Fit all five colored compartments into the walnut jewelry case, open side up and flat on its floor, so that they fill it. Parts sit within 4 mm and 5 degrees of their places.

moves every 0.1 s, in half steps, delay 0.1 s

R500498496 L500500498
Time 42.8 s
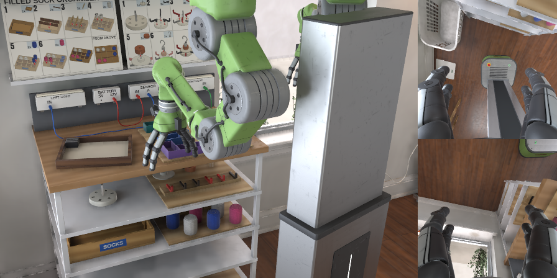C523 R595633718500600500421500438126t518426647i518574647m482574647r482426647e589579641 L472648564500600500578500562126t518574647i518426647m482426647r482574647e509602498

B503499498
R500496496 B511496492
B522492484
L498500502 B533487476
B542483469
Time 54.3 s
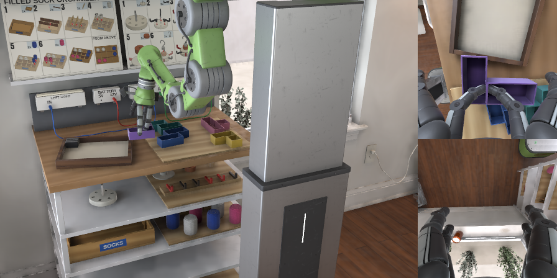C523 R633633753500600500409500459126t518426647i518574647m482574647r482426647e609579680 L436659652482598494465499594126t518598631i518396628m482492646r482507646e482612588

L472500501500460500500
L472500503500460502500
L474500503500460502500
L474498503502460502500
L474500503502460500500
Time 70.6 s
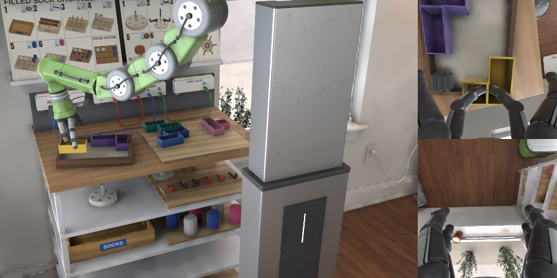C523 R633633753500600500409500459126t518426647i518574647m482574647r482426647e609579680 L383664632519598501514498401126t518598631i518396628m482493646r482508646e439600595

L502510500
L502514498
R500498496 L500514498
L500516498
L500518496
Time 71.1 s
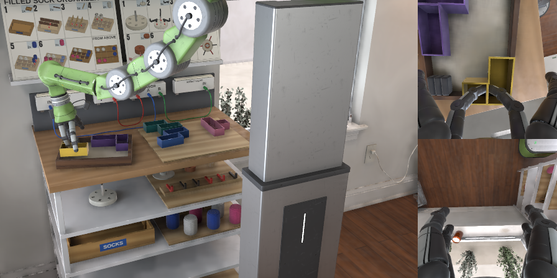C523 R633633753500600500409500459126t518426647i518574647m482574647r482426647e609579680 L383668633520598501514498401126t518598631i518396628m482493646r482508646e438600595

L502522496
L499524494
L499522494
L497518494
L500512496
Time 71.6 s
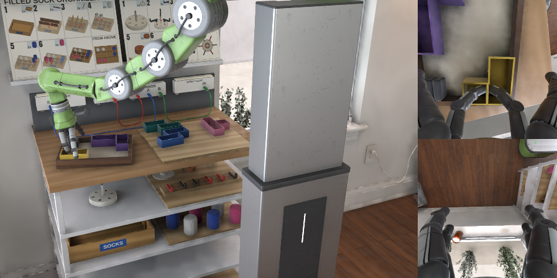C523 R633633753500600500409500459126t518426647i518574647m482574647r482426647e609579680 L382674632520598501514498401126t518598631i518396628m482493646r482508646e437599595

L502506496
hold
L502500498
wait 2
Lm500491499r500509499
Lm500492499r500508499
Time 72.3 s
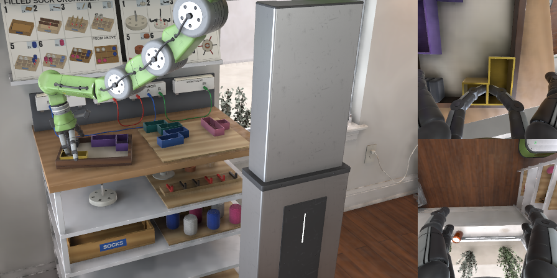C523 R633633753500600500409500459126t518426647i518574647m482574647r482426647e609579680 L382675632520598501514498401126t518598631i518396628m482493646r482508646e437599595

Lm500492498r500508498
Lm500490500r500510500
Lm500495501r500505501
Lm500497502r500502502
Lm500500502
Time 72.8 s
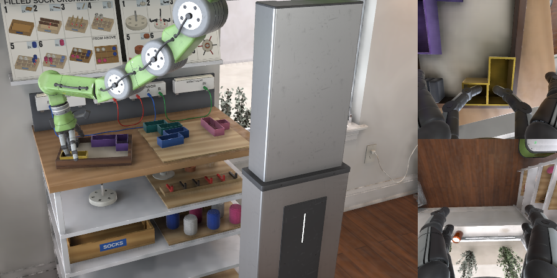C523 R633633753500600500409500459126t518426647i518574647m482574647r482426647e609579680 L382675632520598501514498401126t518598631i518396628m482481646r482519646e437599595

Lm500501501
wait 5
L504498498
hold
hold
hold
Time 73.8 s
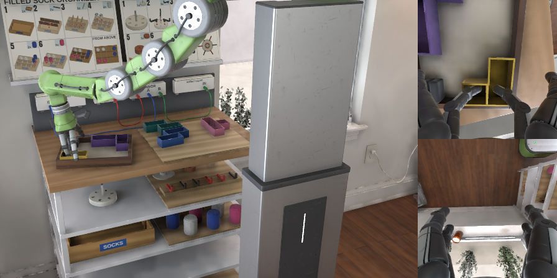C523 R633633753500600500409500459126t518426647i518574647m482574647r482426647e609579680 L383675632520598501514498401126t518598631i518396628m482482646r482518646e438600595

L500488498
L502474498
L512460503500498500500
L529456511500496500500
L555462526500494500500
L579472537500490500500
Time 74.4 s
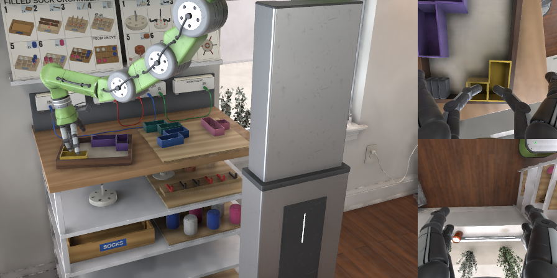C523 R632633753500600500409500459126t518426647i518574647m482574647r482426647e609579680 L386667634519598502516499401126t518598631i518396628m482482646r482518646e443604595

L594480543500488500500
L598486547500488498500
L598490547500488498500
L596492547500488498500
L596494547502488498500
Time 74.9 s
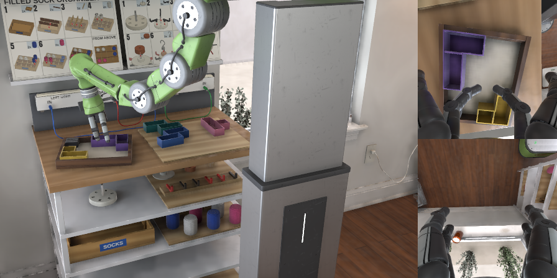C523 R633633753500600500409500459126t518426647i518574647m482574647r482426647e609579680 L410663646518598503526499403126t518598631i518396628m482482646r482518646e459612595

L596498547502488498500
L596498547502488500500
L596498547500488500500
L596500547500488498500
L596502547502488498500
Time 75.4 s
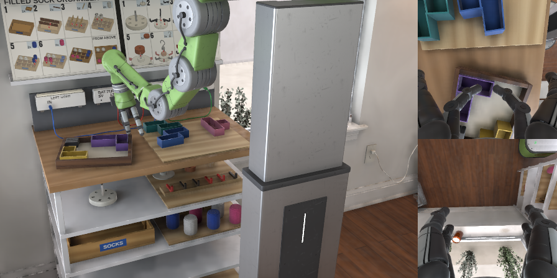C523 R633633753500600500409500459126t518426647i518574647m482574647r482426647e609579680 L434662658517598505536499407126t518598631i518396628m482482646r482518646e471617596

L596502545502488500500
L594502545502490500500
L589506542502490500500
L583506541502490498500
L570508532502490498500
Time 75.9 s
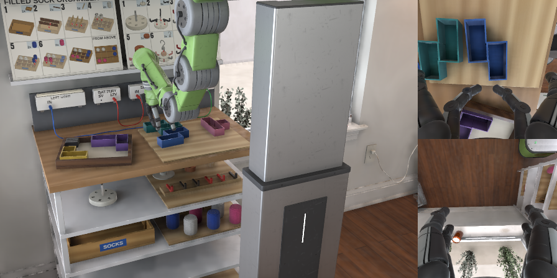C523 R633633753500600500409500459126t518426647i518574647m482574647r482426647e609579680 L458663671516598508545500411126t518598631i518396628m482482646r482518646e480620598

L553508526502494500500
L536510516502496500500
L521508510
hold
hold
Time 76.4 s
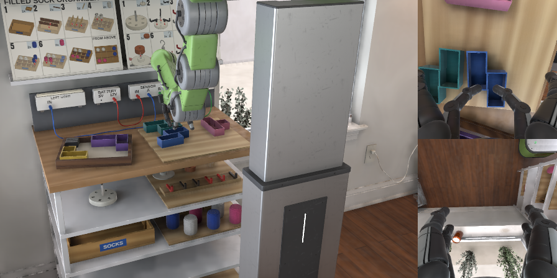C523 R633633753500600500409500459126t518426647i518574647m482574647r482426647e609579680 L469666676516598509549500413126t518598631i518396628m482482646r482518646e483620599

hold
hold
L500500498500498500500
L498500498
L498500496500500500500
